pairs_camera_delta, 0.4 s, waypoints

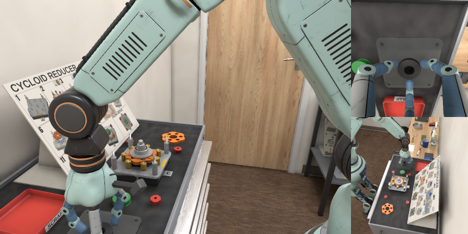R -150 220 524, 1 93 38, -67 28 -68, 55, tips 0 -37 146, 30 18 146, -30 18 146. Base. Camera 1380, 0 -93 -37

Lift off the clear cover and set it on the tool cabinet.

position x=+0 y=-7 z=-2 rotation rx=-0.1 ry=+0.4 rz=+0.1 grip=+5 thumb thumb_x=+0 thumb_y=-2 thumb_z=+1 index index_x=+3 index_y=+1 index_z=+1 middle middle_x=-4 middle_y=+1 middle_z=+1 | base forward=+0 left=+0 turn_left=+0.0
